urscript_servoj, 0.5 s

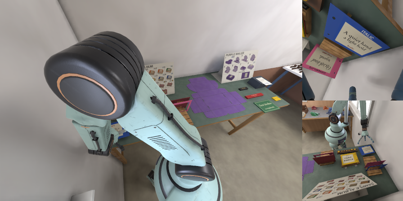R joints -39 25 136 -95 33 60, 378 156 105, 51 -23 -83, 37 93 -2, 142, tips 0 -104 132, 90 52 133, -90 52 133. Torso joints 302. Base. Head -43 50. Camera 27 157 731, 47 -45 -76, -69 -73 0
servoj([-0.6747, 0.4277, 2.3740, -1.6539, 0.5812, 1.0441])
rq_move(0)
set_thumb([0.000, -0.104, 0.132])
set_index([0.090, 0.052, 0.133])
set_middle([-0.090, 0.052, 0.133])
set_torso([0.302])
set_base([0.000, 0.000, 0.0000])
set_head([-0.7571, 0.8652])

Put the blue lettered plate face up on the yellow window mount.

servoj([-0.4846, 0.4065, 2.2427, -1.0542, 0.3659, 1.1935])
set_thumb([0.000, -0.103, 0.132])
set_index([0.091, 0.053, 0.133])
set_head([-0.7549, 0.8648])
